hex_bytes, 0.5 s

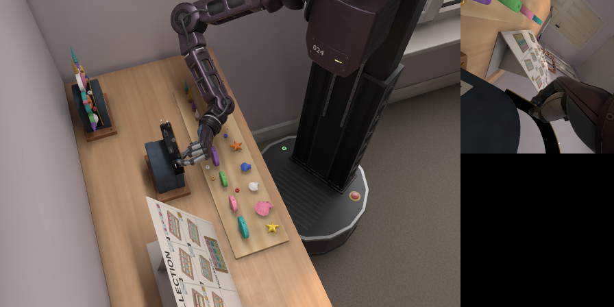R -132 1051 651, -87 11 -47, 46 -13 -88, 0, tips 13 34 104, 21 44 106, 4 43 106, -8 36 47, -18 35 42. Base. Camera 1215, 0 84 54, 100 0 0

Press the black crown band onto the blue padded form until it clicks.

8078047F97F87F2808AEB7EB6BB83781E92680E80F9188278017EB8297F97FD81E800800800
